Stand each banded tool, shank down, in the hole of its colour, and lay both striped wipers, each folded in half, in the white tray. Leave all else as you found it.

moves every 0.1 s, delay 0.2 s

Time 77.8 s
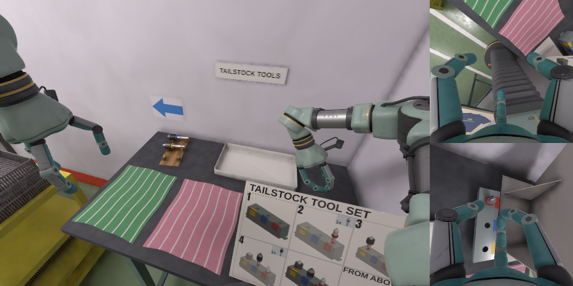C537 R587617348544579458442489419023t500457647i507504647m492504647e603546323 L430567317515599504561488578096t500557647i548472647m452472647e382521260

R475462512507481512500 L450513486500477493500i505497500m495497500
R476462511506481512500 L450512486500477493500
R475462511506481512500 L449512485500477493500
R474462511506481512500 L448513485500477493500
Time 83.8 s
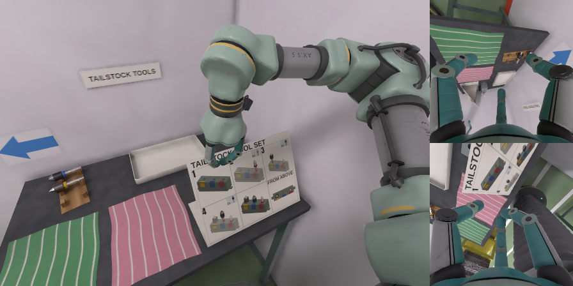C537 R504576334494599516539517409024t500457646i507504647m492504647e576527336 L318597291520585549407500537093t500555647i547473647m453473647e361553210

B506541422
B506540426
B505537430
B504534435
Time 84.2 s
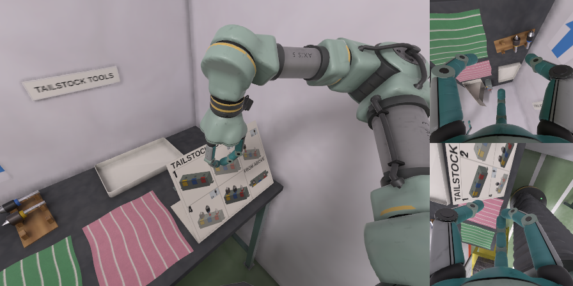C537 R504576334494599516539517409024t500457646i507504647m492504647e577527335 L318597291520585549407500537093t500555647i547473647m453473647e361553211

B504531442
B504528449
B503524455
B502520462
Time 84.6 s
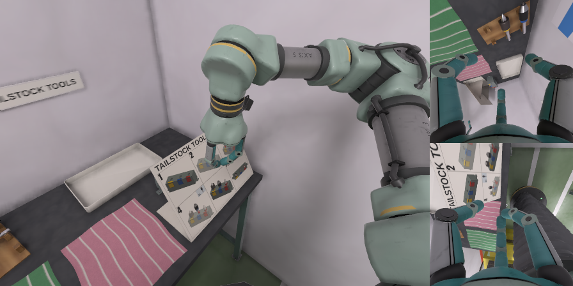C537 R504576334494599516539517409024t500457646i507504647m492504647e577527334 L318597291520585549407500537093t500555647i547473647m453473647e360553211

B501516471
B501511479
B501507487
hold
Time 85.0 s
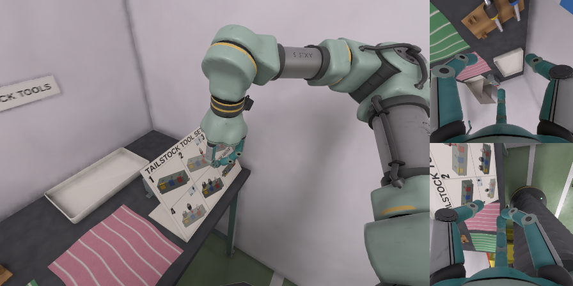C537 R504576334494599516539517409024t500457646i507504647m492504647e578527333 L319597291520585549407500537093t500555647i547473647m453473647e360553212

hold
hold
hold
hold
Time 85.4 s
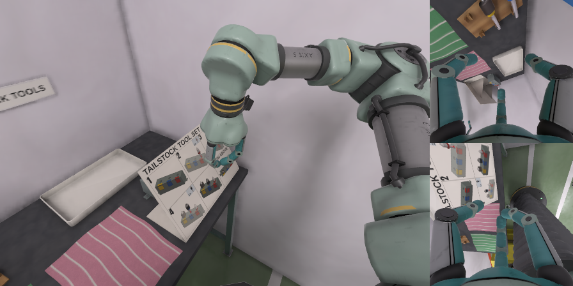C537 R504576334494599516539517409024t500457646i507504647m492504647e578527332 L318597291520585549407500537093t500555647i547473647m453473647e359553213

hold
R501501499 L502500499
R502505499e499507501 L502504499e500506505
R502512499e499513501 L502510499e500513505
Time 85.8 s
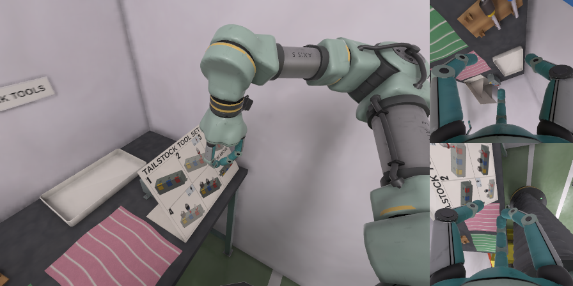C537 R504576334494599516539517409024t500457646i507504647m492504647e577527332 L318597291520585549407500537093t500555647i547473647m453473647e358553213

R502519500e499521501 L502518499e500520505
R502526500e498526501 L502525500e500526505
R501529500e499529501 L502528500e500528504
R501529499e499530501 L502528500e500529504
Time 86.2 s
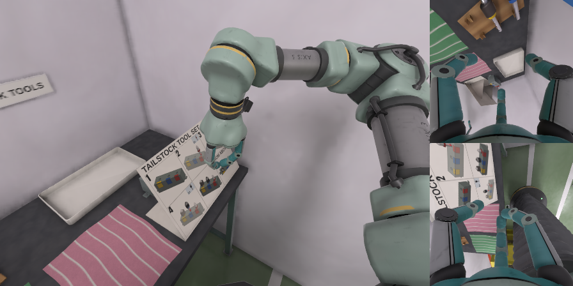C537 R504577334494599516539517409024t500457646i507504647m492504647e577526333 L318598291520585549407500537093t500555647i547473647m453473647e358552213

R502529499e499530501 L502528499e500529504
R502526499e499528501 L502525499e500527504
R502524499e499526501 L502523499e500526504
R502522499e498524500 L502521499e500524504
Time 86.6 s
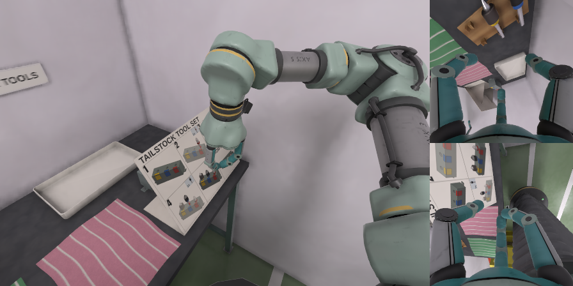C537 R504578334494599516539517409024t500457646i507504647m492504647e577527333 L318599291520585549407500537093t500555647i547473647m453473647e359553213

R501523499e498526500 L502523499e500526504
R501525499e498528500 L502525499e500527504
R501528499e498530501 L502528499e500530504
R502528500e499529501 L502527499e500529504
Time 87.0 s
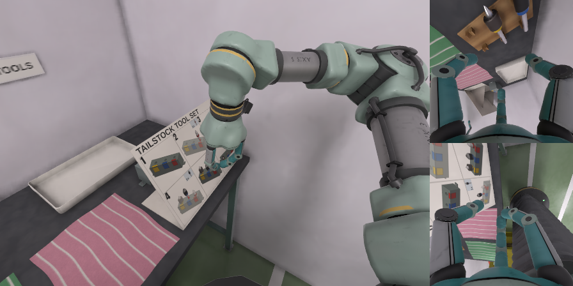C537 R504578334494599516539517409024t500457646i507504647m492504647e577526333 L318599291520585549407500537093t500555647i547473647m453473647e358552213

R502525500e499527501 L502524499e500527505
R502523500e499525500 L502522499e500525505
R501524499e498526500 L502523499e500526505
R501526499e498528500 L502525500e500528505
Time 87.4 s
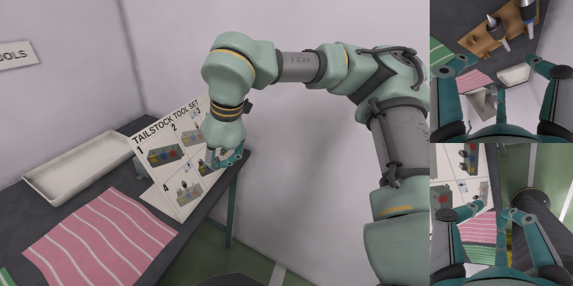C537 R504578334494599516539517409024t500457646i507504647m492504647e577527333 L318599291520585549407500537093t500555647i547473647m453473647e358553213

R501527499e498529501 L502526500e500529505
R501524499e499527500 L502523500e500527505
R502519499e499523500 L502518499e500523505
R502512499e499516500 L502511499e501516504
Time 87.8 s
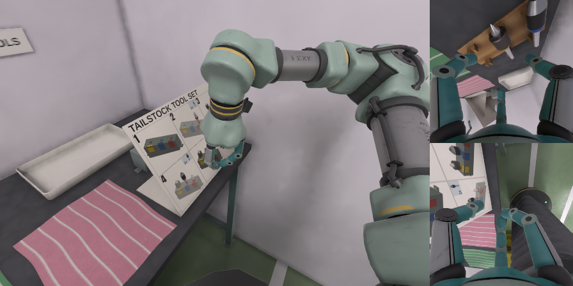C537 R504578334494599516539517409024t500457646i507504647m492504647e577526333 L318598291520585549407500537093t500555647i547473647m453473647e358552213

hold
hold
hold
hold
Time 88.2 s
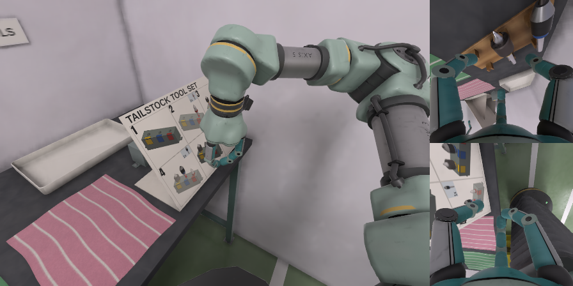C537 R504576334494599516539517409024t500457646i507504647m492504647e577527333 L318597291520585550407500537093t500555647i547473647m453473647e358553213

hold
Lt500505500i486508500m514508500
Li492504503m508504503
Li493504503m507504503
Li493504503m507504503
Li492505502m508505502
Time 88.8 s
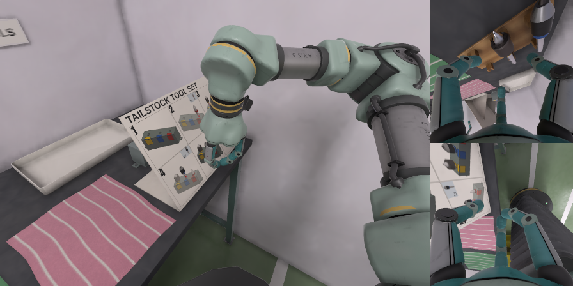C537 R504577334494599516539517409024t500457646i507504647m492504647e577527333 L318597291520585549407500537083t500558647i539477648m461477648e358553213

Li491506501m509506501
Li489506500m511506500
Li489506499m511506499
Li488506499m512506499
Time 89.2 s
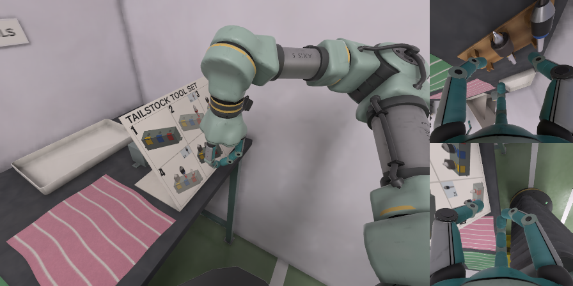C537 R504577334494599516539517409024t500457646i507504647m492504647e577527333 L318597291520585549407500537073t500559647i532482651m468482651e358553213

Li488507498m512507498
Li488507498m512507498
Li489507497m511507497
hold
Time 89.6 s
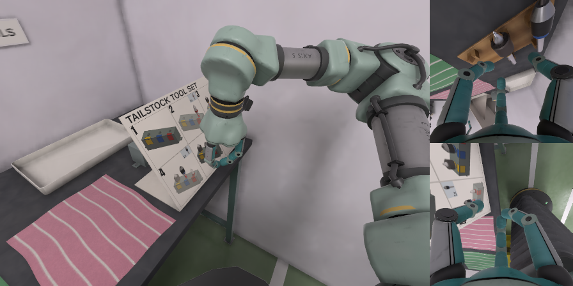C537 R504577334494599516539517409024t500457646i507504647m492504647e577527333 L318597291520585549407500537052t500559647i518489650m482489650e358553213

hold
L503507497i498501499m502501499
L504516496
L505524495
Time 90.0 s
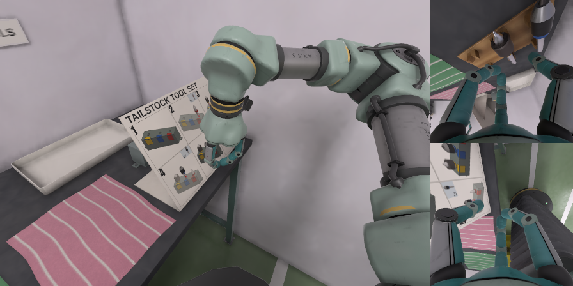C537 R504577334494599516539517409024t500457646i507504647m492504647e577527333 L318597291520585549407500537036t500559647i508496647m492496647e358553213

L505527495500499500500
L504526496
L502523498
L500518500
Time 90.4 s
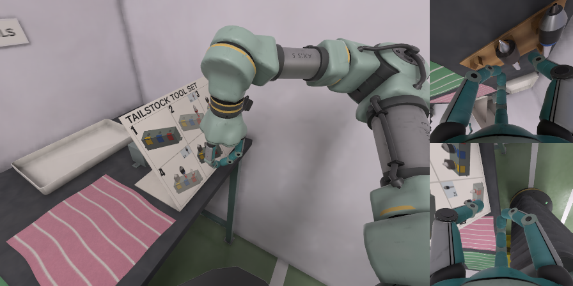C537 R504577334494599516539517409024t500457646i507504647m492504647e577527333 L319604290520585549407500537035t500559647i507496647m493496647e358556211

L499513501
L499507501
L500502500
hold
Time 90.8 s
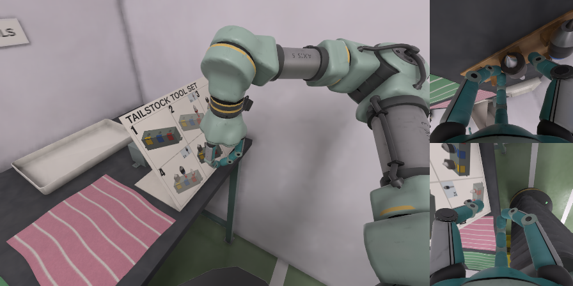C537 R504577334494599516539517409024t500457646i507504647m492504647e577527333 L319611289520585549407500536035t500559647i507496647m493496647e358559211

hold
Lm501501500
Lm502501499
Lm503502499
hold
Lm503502498
Lm502502499
Lm501501499
Lm500501499
L500498499m500500499
Lm499500500
Lm500501500
hold
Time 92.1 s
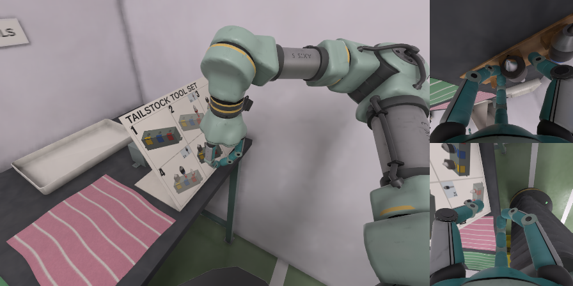C537 R504577334494599516539517409024t500457646i507504647m492504647e577527333 L318612289519585549407500536035t500559647i508496647m493496647e358559211

Lm502503499
Li498501500
Li498502499m503504498
Lt500490500i499501499m500501499
Lt500495502m499500500
Lt500491501m501501500
Lt500489499
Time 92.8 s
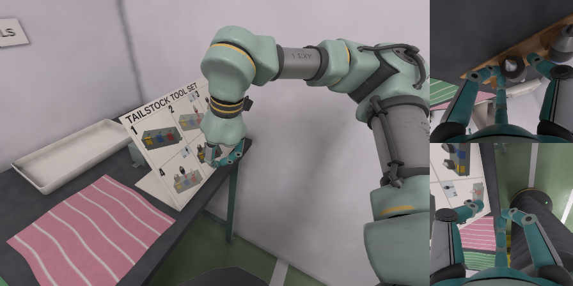C537 R504577334494599516539517409024t500457646i507504647m492504647e577527333 L318612289519585549407500536032t500554647i507496647m492495647e358559212

Lt500489499m503503499
Lt500489499
Lt500489498i498502499m503505497
Lm503506497
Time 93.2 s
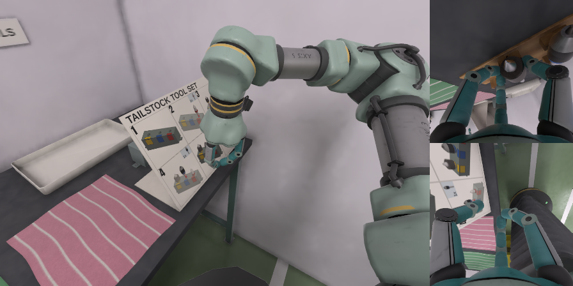C537 R504577334494599516539517409024t500457646i507504647m492504647e577527333 L318612289519585549407500536028t500548648i507495647m493495647e358559212

Li498504499m503507497
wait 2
Li500501499
L501498500i499502498
L499498500
L499498500i499503498
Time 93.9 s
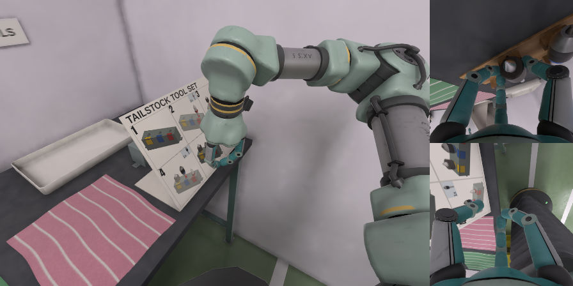C537 R504577334494599516539517409024t500457646i507504647m492504647e577527333 L318612289520585549407500536027t500547647i507495647m493495647e358559212

L498498500i498505499
L498498500500500501500i497506499
L499497500499500501500
L499496501497500502500
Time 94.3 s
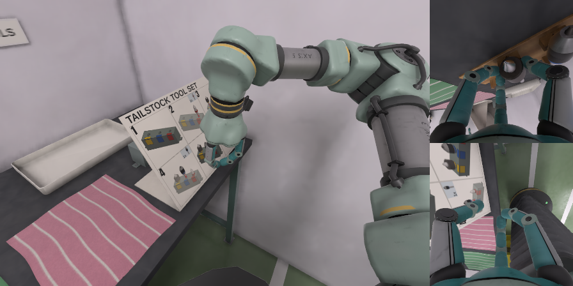C537 R504577334494599516539517409024t500457646i507504647m492504647e577527333 L318612290520585549407501536028t500547647i508494647m493494647e358559213

L500493502495500503500i500504499
L500491502492500504500i500506498
L501488502491500505500i499509496
L502486502490500505500i498511495
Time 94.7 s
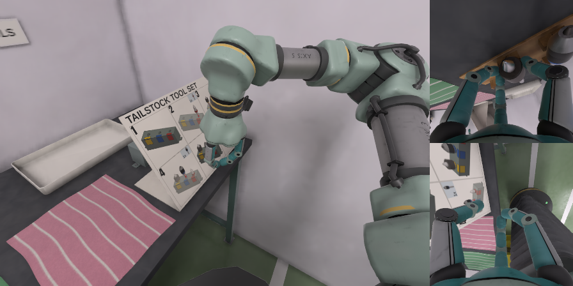C537 R504577334494599516539517409024t500457646i507504647m492504647e577527333 L317612290519586547407501537028t500546647i507493648m493493647e358559215

R502498499 L502488502i495512494
Li493511493m500507498
L502494499
hold
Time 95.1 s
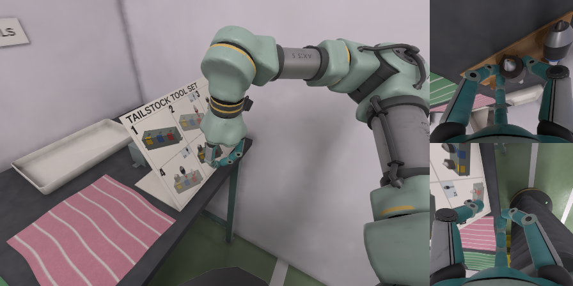C537 R504577334494599516539517409024t500457646i507504647m492504647e577527333 L317609290515591537407501537027t500548647i509497647m495495646e359555218

L502495499500500501500
L501496499
hold
hold
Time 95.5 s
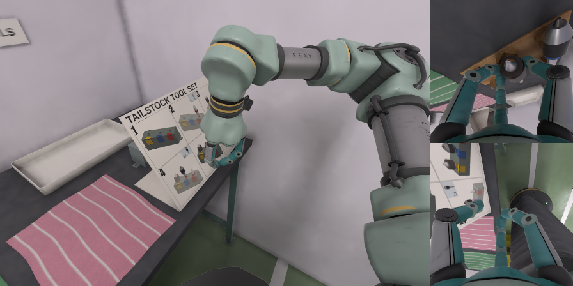C537 R504577334494599516539517409024t500457646i507504647m492504647e577527332 L317609290515592537407500537027t500548647i509497646m494495646e359555218

Lt500481500i497498501
Lt500482500i495497501
Li493497501
Lt500487499i493503499m503511496
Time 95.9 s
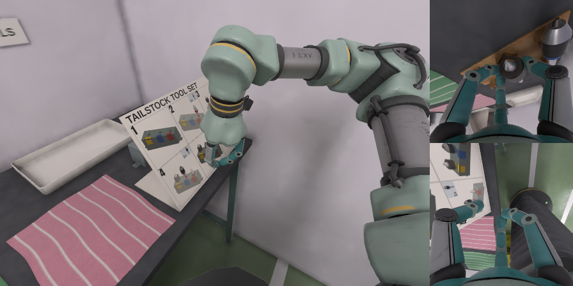C537 R504577334494599516539517409024t500457646i507504647m492504647e577527332 L317609290515592536407500537027t500545648i508494647m494493647e359555219

Lt500489499i493508497m505513495
Lt500490499i496513495
Li502514496
hold
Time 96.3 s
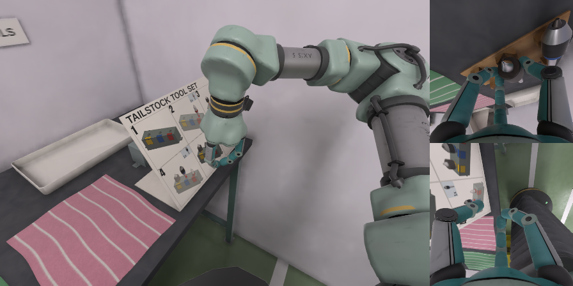C537 R504577334494599516539517409024t500457646i507504647m492504647e577527333 L317609290515592536407500537027t500543650i506492649m492492648e359555219

hold
hold
hold
hold
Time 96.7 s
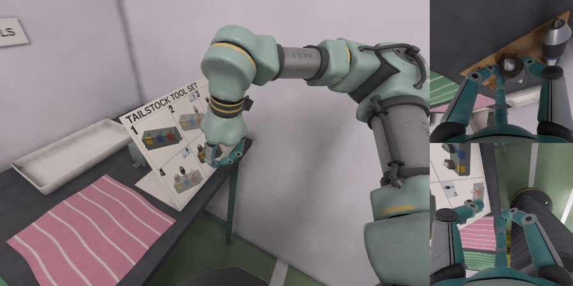C537 R504577334494599516539517409024t500457646i507504647m492504647e577527332 L317609290514592536407500537027t500546650i509496648m494494647e359555218

hold
L503496498
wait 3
L503494500497500502500
L504490501493500504500
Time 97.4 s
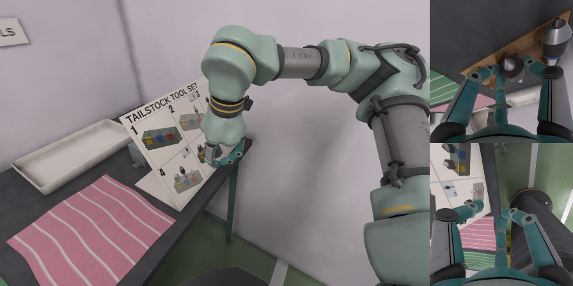C537 R504577334494599516539517409024t500457646i507504647m492504647e578527332 L317609290514592536407500536027t500547650i509496648m494495647e359555218

L505486504489500506500
L505483505486501508500
L505482506485501509500
L506481506485502511500
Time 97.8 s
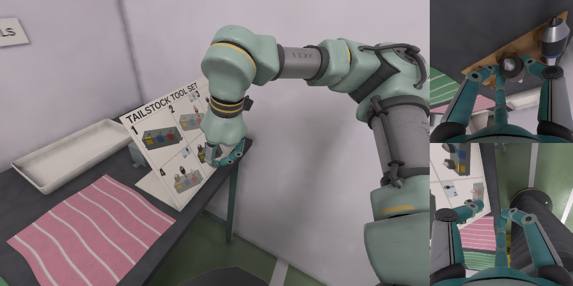C537 R504577334494599516539517409024t500457646i507504647m492504647e578527333 L318607291511594531407499536027t500547650i509496648m494495647e359553220

L506481506486502512500
L506481506487503512500
L505483505488503511500
L505486504491503510500
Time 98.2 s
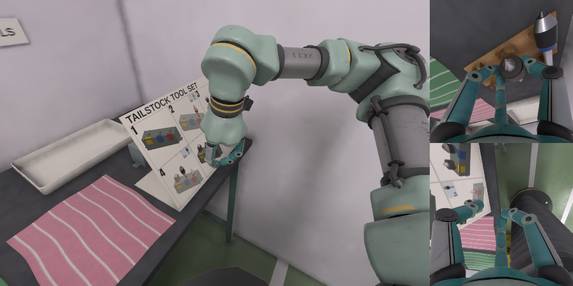C537 R504577333494599516539517409024t500457646i507504647m492504647e577527332 L319602292501599514408495538027t500547650i509496648m494495647e361548227

L504490502494502507500
hold
L502495499
L502496499500500500500
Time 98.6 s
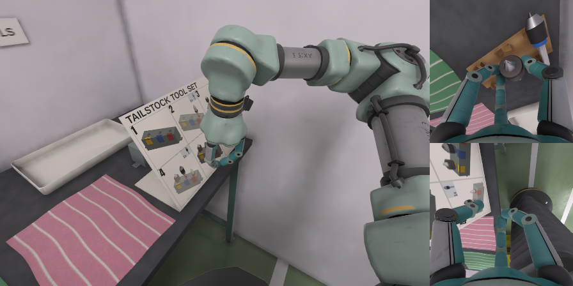C537 R504577333494599516539517409024t500457646i507504647m492504647e577527332 L319599294490599503410489542027t500547650i509496648m494495647e362544231

hold
hold
hold
L503496500499501502500
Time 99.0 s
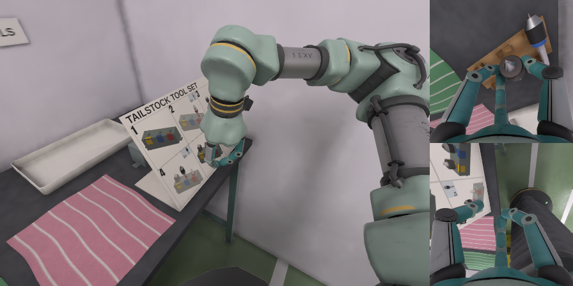C537 R504577333494599516539517409024t500457646i507504647m492504647e577527332 L319598294489599502410489542027t500547650i509496648m494495647e362543232

L503495501498502504500
L504494502497504507500
L504493503495506510500
L505492504494508512500
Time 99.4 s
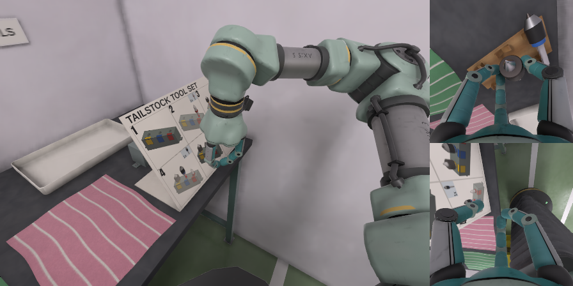C537 R504577333494599516539517409024t500457646i507504647m492504647e577527332 L319598294487599501410488543027t500547650i509496648m494495647e362543232

L506491505493510514500
L506492504493511515500
L505493504494512515500
L504493503494513515500
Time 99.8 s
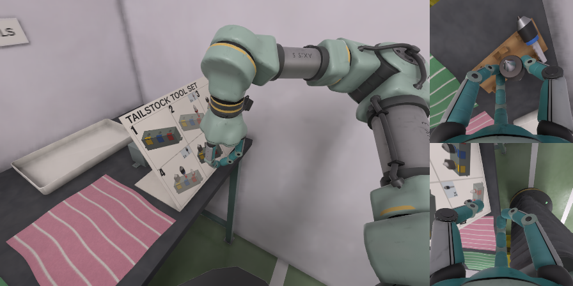C537 R504577333494599516539517409024t500457646i507504647m492504647e577527332 L320596295474596496417480552027t500547650i509496648m494495647e363541232

L504493503495514514500
L504494503495514514500
L504494503495514514500
L504494502496515513500
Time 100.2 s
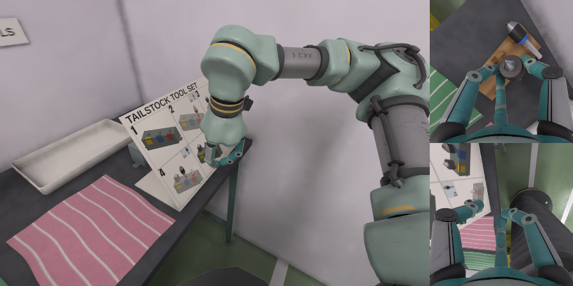C537 R504577333494599516539517409024t500457646i507504647m492504647e577527332 L320595297457590494430471565027t500546650i509496648m494495647e363540231

L504494502496515513500
L503495501497516512500
L503495501497516512500
L502494502497516511500
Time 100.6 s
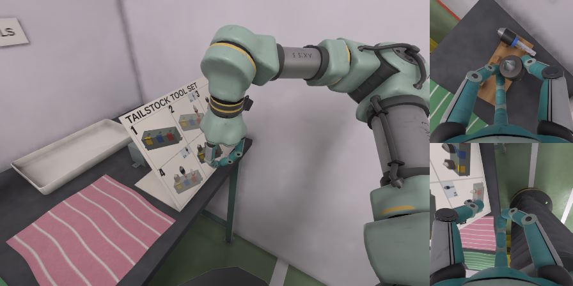C537 R504577333494599516539517409024t500457646i507504647m492504647e577527332 L321594298444583498447465577027t500546650i509496648m494494647e362539229

L502492502496517511500
L502489502496517511500
L502486502496517511500
L502483502497517510500
